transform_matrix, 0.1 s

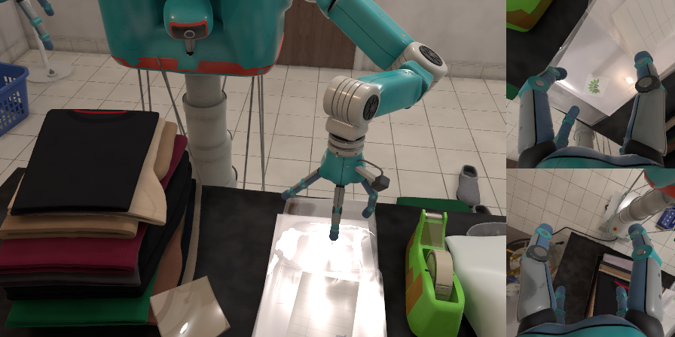R 354 -243 1138, -22 -13 -97, 35 91 -20, 126, tips 0 -73 123, 72 0 123, 0 73 123, -73 0 123. L 476 371 882, 10 1 -100, 99 -7 9, 100, tips 0 79 120, 51 0 123, 0 -34 123, -96 0 108. Camera 1101 315 1462, -77 -12 -62, -16 99 0
right matrix: -0.910 0.352 -0.219 0.354 0.385 0.914 -0.129 -0.243 0.155 -0.202 -0.967 1.138; gripper: 0.126; thumb: 0.000 -0.073 0.123; index: 0.072 0.000 0.123; middle: 0.000 0.073 0.123; ring: -0.073 0.000 0.123
left matrix: 0.069 0.993 0.096 0.476 0.998 -0.070 0.006 0.371 0.013 0.095 -0.995 0.882; gripper: 0.100; thumb: 0.000 0.079 0.120; index: 0.051 0.000 0.123; middle: 0.000 -0.034 0.123; ring: -0.096 0.000 0.108

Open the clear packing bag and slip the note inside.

right matrix: -0.910 0.353 -0.219 0.354 0.385 0.914 -0.129 -0.243 0.154 -0.201 -0.967 1.138; ring: -0.072 0.000 0.123
left matrix: 0.069 0.971 0.230 0.466 0.998 -0.066 -0.020 0.371 -0.004 0.230 -0.973 0.931; index: 0.052 0.000 0.124; ring: -0.098 0.000 0.107
